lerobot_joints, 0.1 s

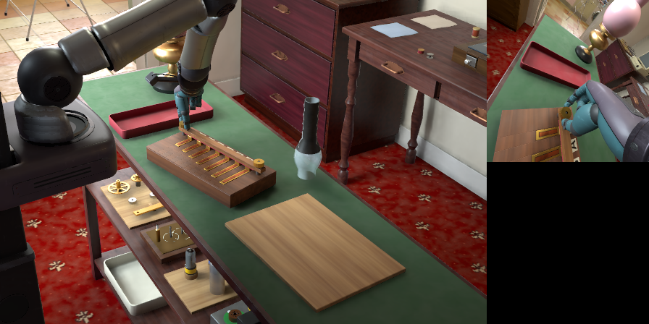R joints 8 69 42 96 -69 7 3, 499 293 81, -1 -1 -100, 37 93 -1, 11, tips 8 28 124, 16 63 125, 7 45 63, -10 42 56, -22 42 51. Torso joints 805. Base. Camera -311 -1161 940, 49 71 -51, 83 -56 2
{"j1.pos": 7.6, "j2.pos": 69.3, "j3.pos": 42.4, "j4.pos": 96.2, "j5.pos": -68.8, "j6.pos": 7.0, "j7.pos": 3.2, "grip.pos": 12, "thumb_x.pos": 7.8, "thumb_y.pos": 27.8, "thumb_z.pos": 123.9, "index_x.pos": 16.3, "index_y.pos": 63.5, "index_z.pos": 125.4, "middle_x.pos": 6.6, "middle_y.pos": 44.7, "middle_z.pos": 63.1, "ring_x.pos": -10.4, "ring_y.pos": 42.1, "ring_z.pos": 56.0, "little_x.pos": -22.0, "little_y.pos": 41.8, "little_z.pos": 50.9, "t1.pos": 804.6, "forward.pos": 0.0, "left.pos": 0.0, "turn_left.pos": 0.0}

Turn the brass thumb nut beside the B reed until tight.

{"j1.pos": 7.3, "j2.pos": 69.0, "j3.pos": 42.0, "j4.pos": 96.2, "j5.pos": -68.7, "j6.pos": 6.8, "j7.pos": 3.6, "grip.pos": 19, "thumb_x.pos": 11.8, "thumb_y.pos": 21.8, "thumb_z.pos": 123.9, "index_x.pos": 16.3, "index_y.pos": 70.5, "index_z.pos": 125.4, "middle_x.pos": 6.6, "middle_y.pos": 43.7, "middle_z.pos": 66.1, "ring_x.pos": -10.4, "ring_y.pos": 41.1, "ring_z.pos": 58.0, "little_x.pos": -22.0, "little_y.pos": 40.8, "little_z.pos": 51.9, "t1.pos": 804.6, "forward.pos": -0.1, "left.pos": 0.1, "turn_left.pos": 0.0}
